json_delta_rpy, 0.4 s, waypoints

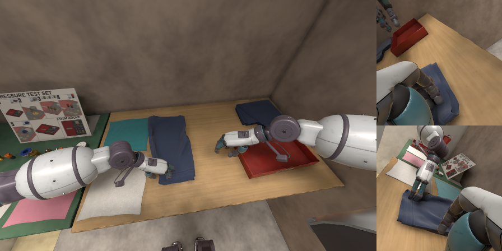R 421 -208 157, 5 20 -98, 31 93 20, 23, tips 21 27 153, 22 89 155, 9 54 92. L 396 104 26, 0 0 -100, 0 100 0, 48, tips 21 -24 153, 30 -92 155, 6 -92 154. Base. Camera 157 -9 695, 64 -7 -77, -12 -99 0

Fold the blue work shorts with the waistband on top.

{"right": {"position": {"x": 0.2, "y": -0.3, "z": -0.4}, "rotation": {"roll": 0.1, "pitch": 0.0, "yaw": -0.1}, "thumb": {"thumb_x": 0.0, "thumb_y": -0.3, "thumb_z": -0.1}, "index": {"index_x": -0.3, "index_y": -0.1, "index_z": 0.1}, "middle": {"middle_x": -0.1, "middle_y": 0.5, "middle_z": 0.1}}, "left": {"position": {"x": -1.8, "y": 2.2, "z": 8.0}, "rotation": {"roll": 0.1, "pitch": -0.1, "yaw": 0.0}, "grip": 0.41, "thumb": {"thumb_x": 0.0, "thumb_y": 0.1, "thumb_z": 0.0}, "index": {"index_x": 0.1, "index_y": -2.3, "index_z": 0.4}, "middle": {"middle_x": 0.0, "middle_y": -0.3, "middle_z": 0.3}}, "base": {"forward": 0.2, "left": 0.0, "turn_left": 0.0}}
